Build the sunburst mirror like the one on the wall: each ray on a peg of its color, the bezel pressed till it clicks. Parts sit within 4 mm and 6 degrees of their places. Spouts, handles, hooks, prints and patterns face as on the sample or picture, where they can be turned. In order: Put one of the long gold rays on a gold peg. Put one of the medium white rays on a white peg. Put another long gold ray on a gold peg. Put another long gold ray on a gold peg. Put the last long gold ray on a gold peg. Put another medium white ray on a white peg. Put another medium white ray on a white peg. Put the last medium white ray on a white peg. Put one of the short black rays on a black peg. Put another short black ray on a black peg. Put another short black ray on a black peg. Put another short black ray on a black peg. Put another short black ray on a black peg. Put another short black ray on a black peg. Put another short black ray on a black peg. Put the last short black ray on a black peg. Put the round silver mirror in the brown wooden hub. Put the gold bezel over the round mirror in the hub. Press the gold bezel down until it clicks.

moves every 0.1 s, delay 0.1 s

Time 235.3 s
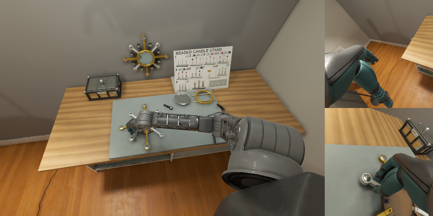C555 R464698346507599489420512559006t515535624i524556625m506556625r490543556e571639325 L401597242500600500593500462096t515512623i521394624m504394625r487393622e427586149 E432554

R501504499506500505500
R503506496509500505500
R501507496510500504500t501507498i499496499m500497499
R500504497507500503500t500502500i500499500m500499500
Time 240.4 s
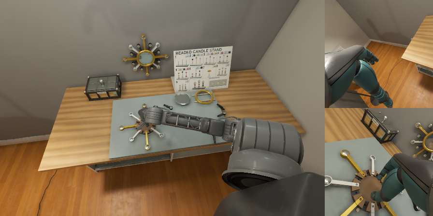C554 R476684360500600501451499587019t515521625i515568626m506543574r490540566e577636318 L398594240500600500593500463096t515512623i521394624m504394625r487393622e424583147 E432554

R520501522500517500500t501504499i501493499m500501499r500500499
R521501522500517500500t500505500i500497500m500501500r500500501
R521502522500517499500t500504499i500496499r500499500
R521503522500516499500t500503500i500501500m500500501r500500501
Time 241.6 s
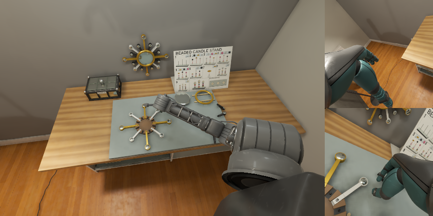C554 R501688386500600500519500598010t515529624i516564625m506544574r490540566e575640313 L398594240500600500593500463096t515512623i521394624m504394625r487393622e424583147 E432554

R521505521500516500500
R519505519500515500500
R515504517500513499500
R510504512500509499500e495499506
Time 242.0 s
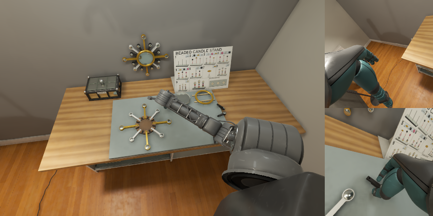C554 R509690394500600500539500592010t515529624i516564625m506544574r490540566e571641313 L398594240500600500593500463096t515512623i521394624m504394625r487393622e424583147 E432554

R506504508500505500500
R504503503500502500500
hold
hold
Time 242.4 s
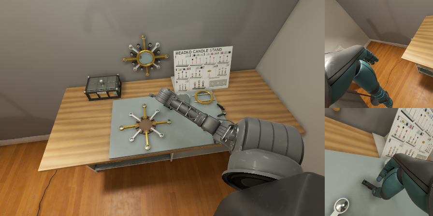C555 R516694399500600500546500589010t515529624i516564625m506544574r490540566e573644316 L401597242500600500593500462096t515512623i521394624m504394625r487393622e427586149 E432554

hold
R500504500
R500508499500501500500
R500511499
R500511500
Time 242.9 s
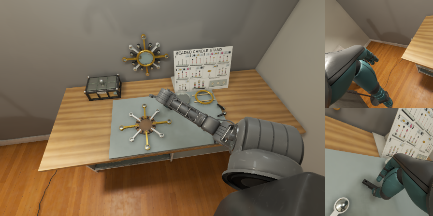C555 R516696399500600500546500589010t515529624i516564625m506544574r490540566e573644316 L401597242500600500593500462096t515512623i521394624m504394625r487393622e427586149 E432554

R500509501
R500506500t500505500i500496500
hold
Rt500505500i500496500
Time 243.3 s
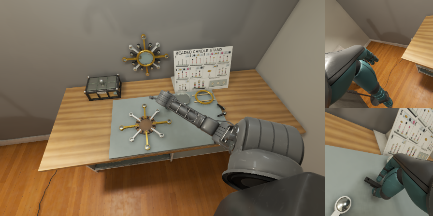C555 R516699399500600500547500588009t515530624i516564625m506544574r490540566e572645315 L401597242500600500593500462096t515512623i521394624m504394625r487393622e427586149 E432554

Rt500504500i500496500
Rt499504500i500496500
Rt500504500i501495500
Rt500501500i500499500
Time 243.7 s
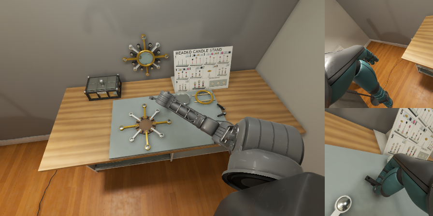C555 R516700399500600500547500588001t515535624i516559626m506544574r490540566e572645315 L401597242500600500593500462096t515512623i521394624m504394625r487393622e427586149 E432554

Rt501505498i501495498m500500498r500500498
R500500500t501507497i501493497m500500497r500500497
R500496500t501508498i501492498m500500497r500500497
R500490500i501493498m500500497r500500497
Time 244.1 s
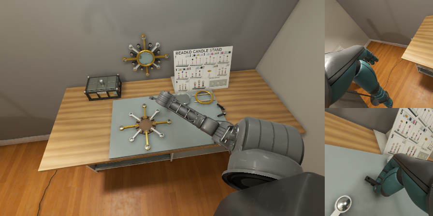C555 R516700399500600500547500588000t515536624i516557625m506544573r490540565e572645315 L401597242500600500593500462096t515512623i521394624m504394625r487393622e427586149 E432554

R500484501m500500497r500500497
R500480499m500500497r500500497
R497481493499499500500
R493484483498498500500m500500497r500501497
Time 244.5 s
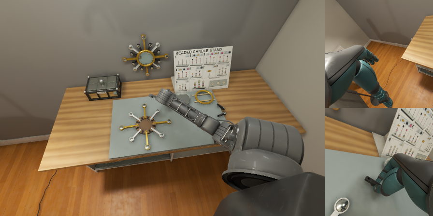C555 R516694399500600500547500588000t515536625i516557625m506544569r490540561e573644316 L401597242500600500593500462096t515512623i521394624m504394625r487393622e427586149 E432554

R487489468496496500500e504502493
R481492455495495499500m500500497e503504489
R476496444494494499500e500507485
R473500440493493499500e497509483
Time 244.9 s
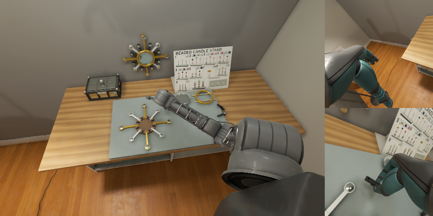C554 R507685385501600496542504591000t515536625i516557625m506544566r490541558e571642311 L398594240500600500593500463096t515512623i521394624m504394625r487393622e424583147 E432554

R475506443493493499500e495509484
R479509452494494499500e494507486
R485512466496496500500
R491512479497498500500
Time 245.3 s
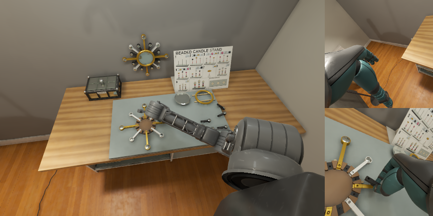C555 R501691364503599488534511593000t515536625i516557625m506544565r490541558e573649306 L401597242500600500593500462096t515512623i521394624m504394625r487393622e427586149 E432554

R496509490
hold
hold
hold
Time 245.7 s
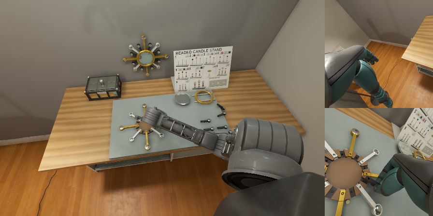C554 R495690357503599485532513594000t515536625i516557625m506544565r490541558e568646303 L398594240500600500593500463096t515512623i521394624m504394625r487393622e424583147 E432554

R499505500498497500500
R498509500498495499500
R498510501498495499500
R499507501
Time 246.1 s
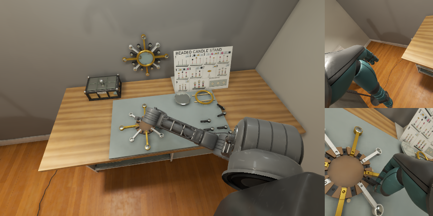C554 R494693357505598483528515595000t515536625i516557625m506544565r490541558e568646303 L398594240500600500593500463096t515512623i521394624m504394625r487393622e424583147 E432554

R500504502
R501502502501500500500
R501502501504500500500
R500504498508500501500
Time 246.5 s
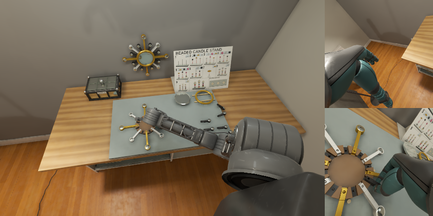C554 R494694358505598483527515595000t515536625i516557625m506544565r490541558e568646303 L398594240500600500593500463096t515512623i521394624m504394625r487393622e424583147 E432554

R500505496511500502500
R500506496511500503500t501506498i500495498r500501499
R501504498507500503500t500502499i500498499r500501500
Rt500499500i500501500r500499500
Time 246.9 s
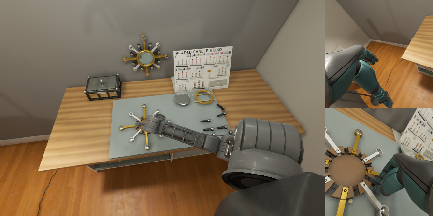C554 R494696357502600497527502596000t515536624i516557625m506544565r490542557e571646301 L398594240500600500593500463096t515512623i521394624m504394625r487393622e424583147 E432554

Rt500497500i500503500r500499501
Rt500495500i500505500
hold
Rm500499503r500500503
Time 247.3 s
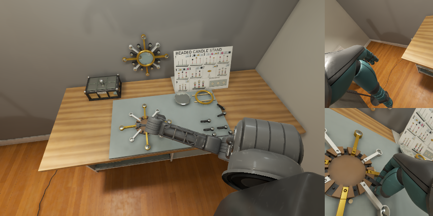C554 R494696357501600498527501596005t515532625i516561625m506544565r490541558e572646300 L398594240500600500593500463096t515512623i521394624m504394625r487393622e424583147 E432554

Ri499501500m500498504r500499505
Rm500500507r500499505
Rr500499504
Rr500500503
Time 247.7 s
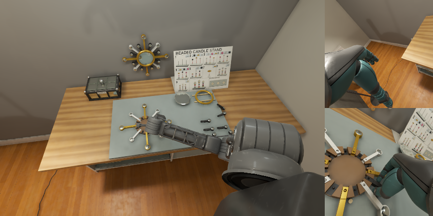C554 R494696357501600498527501596007t515530624i515563625m506543571r490540563e572646300 L398594240500600500593500463096t515512623i521394624m504394625r487393622e424583147 E432554

Rt500501500m500500502
Rm500500502
hold
R500497500
R500492500
R500486500
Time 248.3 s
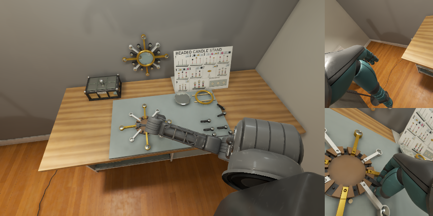C554 R494696357501600498527501596007t515531624i515563625m506543574r490540566e572646300 L398594240500600500593500463096t515512623i521394624m504394625r487393622e424583147 E432554

R500481500
R504482501500499500500t500497500i500502500e505497506
R511487503500498500500e513495505
R525493504500497499500e526491501
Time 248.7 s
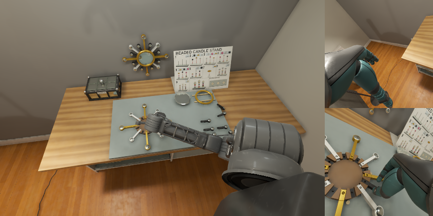C554 R495690357501600498526502597007t515531624i515563625m506543574r490540566e573645301 L398594240500600500593500463096t515512623i521394624m504394625r487393622e424583147 E432554

R538496506500495500500
R550498508501493500500
R559498509501491500500
R563499509500490500500
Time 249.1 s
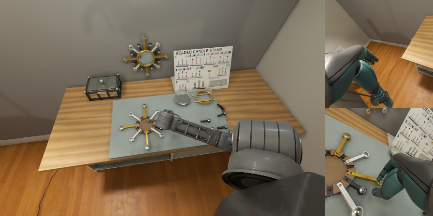C554 R508687359502600499520501598010t515528624i515565625m506544574r490540566e587640300 L398594240500600501593500463096t515512623i521394624m504394625r487393622e424583147 E432554

R564499509500490501500e556460482
R563500510501491501500e551457480
R563501510501491501500e541462472
R563503510501491500500e526476457
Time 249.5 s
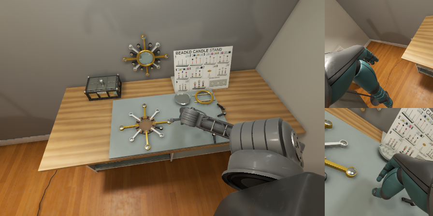C555 R537690364501600499506501600010t515528624i515565625m506544574r490540566e614628294 L401597242500600501593500462096t515512623i521394624m504394625r487393622e427586149 E432554

R563505509501491500500e514488448
R559506508501491500500e506493453
R552506508501492500500e509486472
R541505506500494500500e512481490
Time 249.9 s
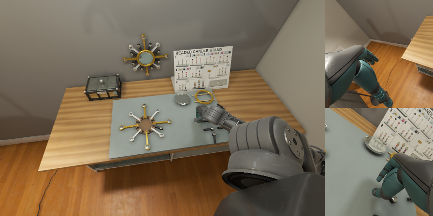C554 R558688366501600500493500600010t515528624i515565625m506544574r490540566e618617275 L398594240500600500593500463096t515512623i521394624m504394625r487393622e424583147 E432554

R528506505500496500500e511483499
R515505503
R505503501
hold
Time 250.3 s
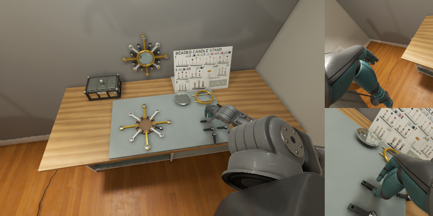C554 R571690369500600500486500599010t515528624i515565625m506544574r490540566e622611273 L398594240500600501593500463096t515512623i521394624m504394625r487393622e424583147 E432554

hold
R499504499
R498508498
R498511499
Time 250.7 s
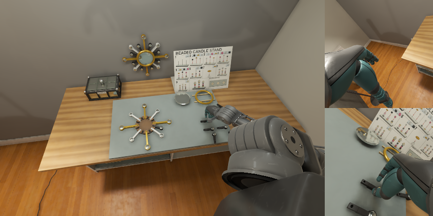C554 R571691368500600500486500599010t515528624i515565625m506544574r490540566e621611273 L398594240500600500593500463096t515512623i521394624m504394625r487393622e424583147 E432554

R499511500
R500509500
R500506499t500506500i500496500
R500503500
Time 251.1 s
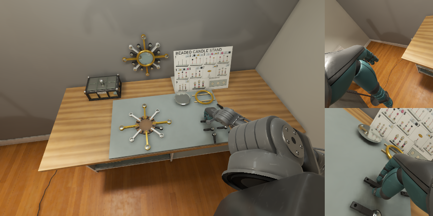C554 R571695368500600500486500599010t515529624i515564625m506544574r490540566e620614272 L398594240500600500593500463096t515512623i521394624m504394625r487393622e424583147 E432554

Rt500506500i500495500
Rt500505500i500495500
Rt500505500i501495500
Rt500505500i501495500
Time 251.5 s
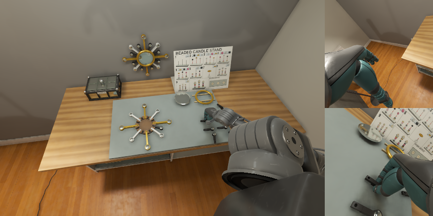C554 R571696368500600500486500599000t515536625i516559626m506543574r490540566e620614272 L398594240500600500593500463096t515512623i521394624m504394625r487393622e424583147 E432554

Rt501504498i501496498
Rt501507497i501493497m500500497r500500497
R500500499
R500495500t501508498i501492498m500500497r500500497
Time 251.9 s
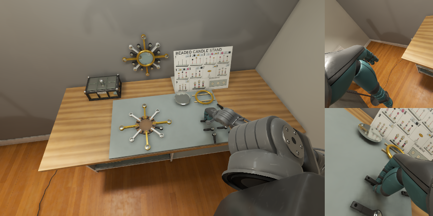C554 R571696368500600500486500599000t515537624i516558625m506544572r490540564e620614273 L398594240500600500593500463096t515512623i521394624m504394625r487393622e424583147 E432554

R500490500m500500497r500500497
R500484500m500500497
R499481500m500500497r500500497
R493483501500499500500e501499499
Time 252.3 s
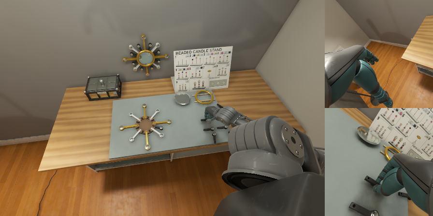C554 R571691368501600500486500599000t515537625i516557626m507544569r490540561e621612272 L398594240500600500593500463096t515512623i521394624m504394625r487393622e424583147 E432554

R483487502499498500500m500500497r500501498e495509501
R468491502498496499500e489519507
R455493503498494498500e481529512
R443494503498492498500m500501498r500501499e477532521
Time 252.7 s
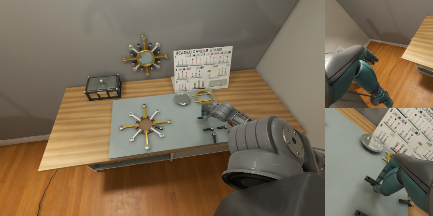C555 R566690370501600499483502598000t515537625i516557626m507544566r490541558e623619274 L401597242500600500593500462096t515512623i521394624m504394625r487393622e427586149 E432554

R437495503497492498500e476528532
R435496504497492497500e476523541
R435498504497492497500e473521544
R435501503497491497500e469519543
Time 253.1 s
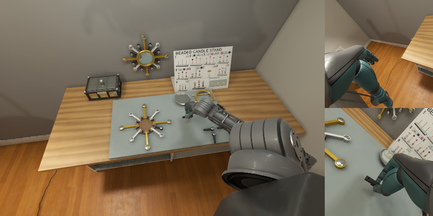C554 R537685370505600495472506596000t515537625i516557626m507545564r490542557e610626285 L398594240500600500593500463096t515512623i521394624m504394625r487393622e424583147 E432554

R436503503498491497500e465518543
R435504503498492497500e460516541
R436506503498492497500
R442506503498492498500
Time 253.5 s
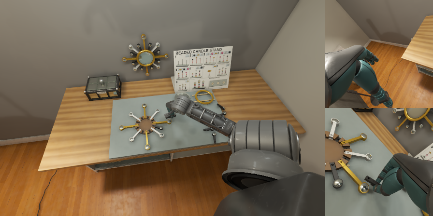C555 R515690373511599493462511592000t515537625i516557626m507545564r490542557e599638303 L401597242500600500593500462096t515512623i521394624m504394625r487393622e427586149 E432554

R452508502498493498500
R466509501
R478509500499497499500
R490507500
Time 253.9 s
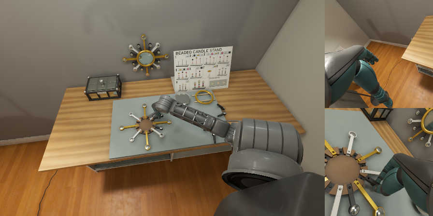C554 R494689372514599491455514588000t515537625i516557626m507545564r490542557e580638312 L398594240500600500593500463096t515512623i521394624m504394625r487393622e424583147 E432554

hold
hold
hold
R499503499501498501500
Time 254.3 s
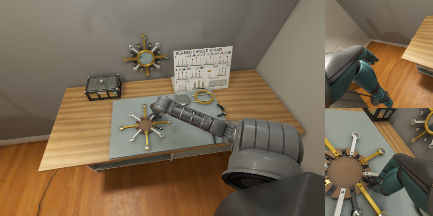C554 R492691372514599491454515587000t515537625i516557626m507545564r490542557e578638313 L398594240500600500593500463096t515512623i521394624m504394625r487393622e424583147 E432554

R499507499503495501500
R500509499
R500507500
R499504501
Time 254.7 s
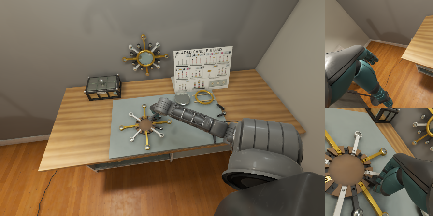C554 R492693372514599494450512586000t515537625i516557626m507545564r490542557e579638313 L398594240500600500593500463096t515512623i521394624m504394625r487393622e424583147 E432554

R498502502500500501500
R500503501503500503500
R501504499505499506500
R503506497506499509500
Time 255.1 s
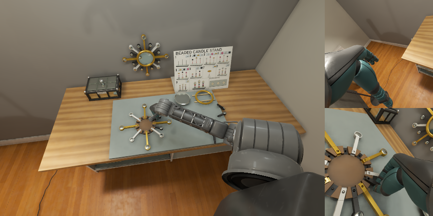C554 R492694373511599497449508586000t515537625i516557626m507545564r490542557e579639312 L398594240500600501593500463096t515512623i521394624m504394625r487393622e424583147 E432554

R503506498505500510500t501506498i501495498
R502504499503500507500t500502499i500498499
Rt500499500i500501500
Rt500496500i500503500
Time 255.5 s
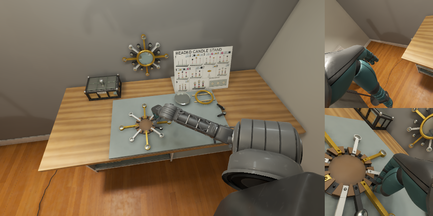C554 R492696372501600503448498586000t515536624i516558626m507545564r490542557e584639306 L398594240500600500593500463096t515512623i521394624m504394625r487393622e424583147 E432554

Rt500495500i499505500
Rt500495500m500501503r500499504
Rt500498500m500499507r500499505
Rm500499505r500499506
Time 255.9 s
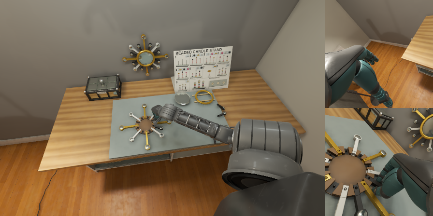C554 R492696372501600503448498585008t515531624i515563626m507545566r490541560e584639306 L398594240500600500593500463096t515512623i521394624m504394625r487393622e424583147 E432554

Ri500499500r500499504
Ri500499500m499500502r500499503
hold
Rm500500502r500500501
Rm500500502
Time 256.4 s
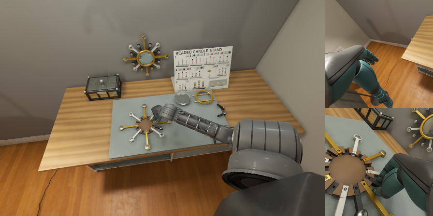C554 R492696372501600503448498585007t515531624i515563626m506544572r490540566e584639306 L398594240500600500593500463096t515512623i521394624m504394625r487393622e424583147 E432554

Rm500500502
R500497500m500500502
R500491500
R501485500
R501481501
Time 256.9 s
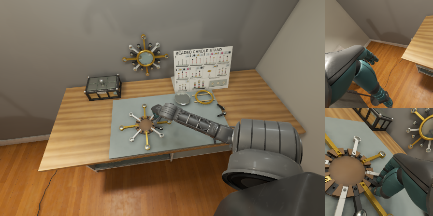C554 R492694372501600503448498585007t515531624i515563626m506544574r490540566e584639306 L398594240500600500593500463096t515512623i521394624m504394625r487393622e424583147 E432554

R504483500500503500500t500498500i500502500e505497502
R510489497500507500500
R523494494500514500500t500498500i500502500
R536497490500522500500
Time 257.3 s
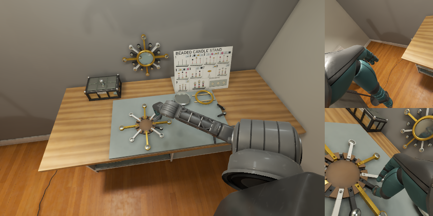C554 R495688372501600503454498589009t515529624i515564626m506544574r490540566e586638306 L398594240500600501593500463096t515512623i521394624m504394625r487393622e424583147 E432554

R548497487499529500500
R556498486499534500500e510506454
R560498486499537500500e508504454
R561498485500538499500e513497465
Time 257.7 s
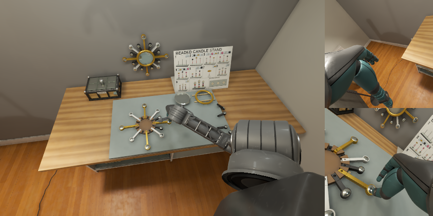C554 R515687367501600502493498600010t515529624i515565626m506544574r490540566e591641291 L398594240500600501593500463096t515512623i521394624m504394625r487393622e424583147 E432554

R562499484500538499500e520490478
R562499485499538499500e524485488
R562500485499538500500e523484490
R561500485499538500500e522484491
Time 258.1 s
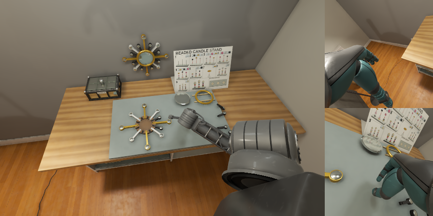C555 R543690362501600501545499589010t515529624i515565626m506544574r490540566e601641281 L401597242500600501593500462096t515512623i521394624m504394625r487393622e427587149 E432554

R562502484499538500500e521483492
R562502485499538500500e520482493
R561502485500537500500e512488486
R561502485500537499500e502498478
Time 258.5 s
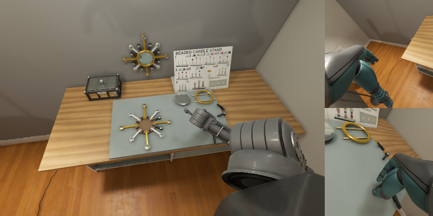C554 R564687354500600500584500555010t515529624i515565626m506544574r490540566e606631276 L398594240500600501593500463096t515512623i521394624m504394625r487393622e424583147 E432554

R561504484499537499500e494504474
R560504484499538500500e490506477
R557504485500535500500e490505481
R550504487500531500500e491506487
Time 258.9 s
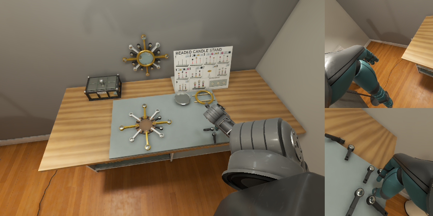C554 R589687347500600500600500505010t515529624i515565626m506544574r490540566e605630266 L398594240500600501593500463096t515512623i521394624m504394625r487393622e424583147 E432554

R539505490500524499500
R526505494500516499500
R515503496500509499500
hold
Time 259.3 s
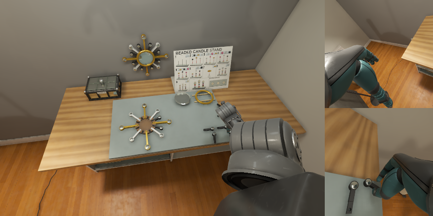C555 R607693345500600500597500475010t515529624i515565626m506544574r490540566e606636263 L401597242500600501593500462096t515512623i521394624m504394625r487393622e427586149 E432554

hold
hold
R500505501500500500500
R500511501500501500500
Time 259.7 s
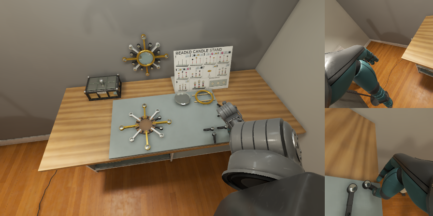C555 R608693345500600500596500473010t515529624i515565626m506544574r490540566e605636263 L401597242500600500593500462096t515512623i521394624m504394625r487393622e427586149 E432554

R500513501
R500511500
R500508500
R499506500t500506500i500494500
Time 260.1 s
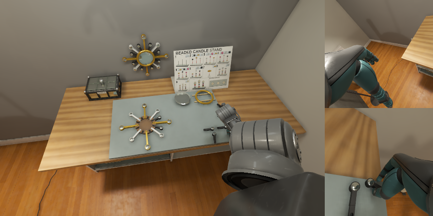C555 R608698345501600500596499472010t515529624i515565626m506544574r490540566e604638264 L401597242500600500593500462096t515512623i521394624m504394625r487393622e427586149 E432554

R499503500
Rt500506500i500494500
Rt500505500i501494500
Rt500505500i501494500
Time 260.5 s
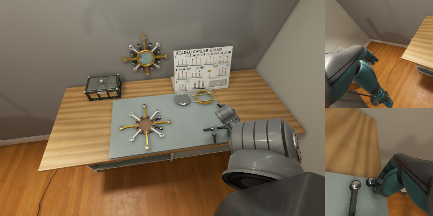C555 R608699345500600500596500472001t515535625i516559626m506544574r490540566e604638264 L401597242500600500593500462096t515512623i521394624m504394625r487393622e427586149 E432554

Rt500502499i500496499
R500501500t501506498i501493497m500500498r500500499
R500501500t501508497i501492496m500500497r500500497
R500499500t501510497i501491497m500500497
